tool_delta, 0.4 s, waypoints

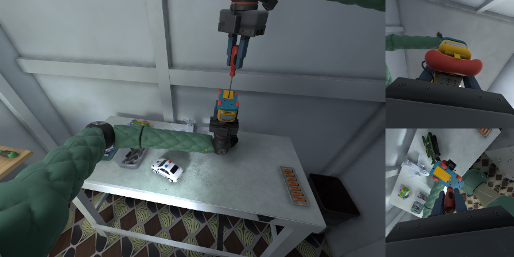R 121 140 468, 0 100 1, 64 1 -77, 22. L 122 292 488, 0 -100 0, -99 0 16, 57. Base. Head 9 39. Camera 690, 0 64 77, 100 0 0

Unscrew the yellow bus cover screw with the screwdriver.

R500502500500500604478 L501500500500501499490 B500500500 E502497
